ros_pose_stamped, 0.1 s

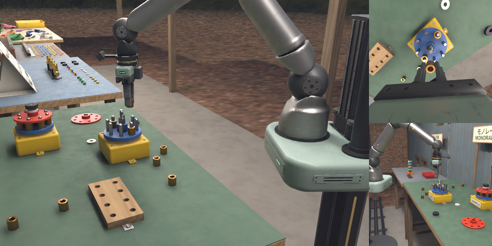R 584 -93 190, 0 0 -100, -15 -99 0, 23. Base. Camera 434 1013 527, -3 -94 -35, -100 3 0
pose: {position: {x: 0.5840, y: -0.0932, z: 0.1901}, orientation: {x: -0.997, y: 0.075, z: 0.000, w: 0.000}}
gripper: {position: 0.0227}
base: {forward: 0.0000, left: 0.0000, turn_left: 0.000}

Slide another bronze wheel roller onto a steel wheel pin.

pose: {position: {x: 0.6079, y: -0.1339, z: 0.1781}, orientation: {x: -0.997, y: 0.076, z: -0.002, w: -0.001}}
gripper: {position: 0.0000}
